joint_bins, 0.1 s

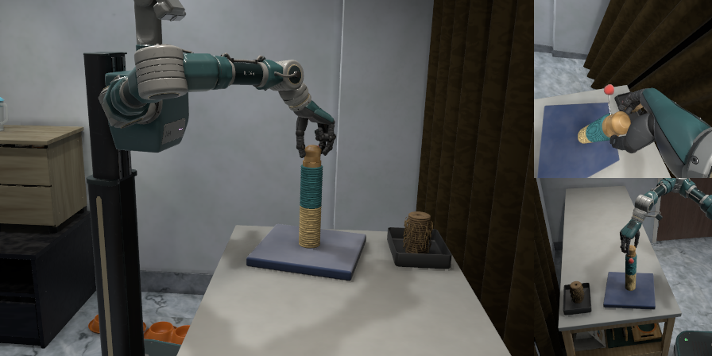R joints 115 45 -107 108 99 -49 11, 531 -40 285, 1 -1 -100, 63 78 0, 50, tips 15 14 125, 24 79 125, 6 80 125, -10 41 66, -21 39 59. Torso joints 658. Base. Camera 817 -1364 574, -29 92 -26, 95 30 1

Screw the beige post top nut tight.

117 125 140 114 150 113 80 133 128 128 128 128 128 128 128 128 128 128 128 128 128 128 128 128 128 128 128
